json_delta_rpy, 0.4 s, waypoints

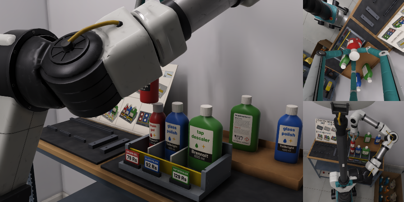R 447 -146 1154, 1 0 -100, 98 -21 1, 24, tips 0 -16 198, 17 9 199, -18 11 199. Base. Camera -334 -478 1232, 89 37 -26, 38 -92 0

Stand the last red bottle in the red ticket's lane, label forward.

{"arm": {"position": {"x": -18.5, "y": 8.8, "z": -24.4}, "rotation": {"roll": 0.3, "pitch": 0.7, "yaw": 4.0}, "grip": 0.06, "thumb": {"thumb_x": 0.0, "thumb_y": 16.6, "thumb_z": -5.8}, "index": {"index_x": -28.0, "index_y": -15.0, "index_z": -12.0}, "middle": {"middle_x": 26.9, "middle_y": -13.4, "middle_z": -11.0}}}
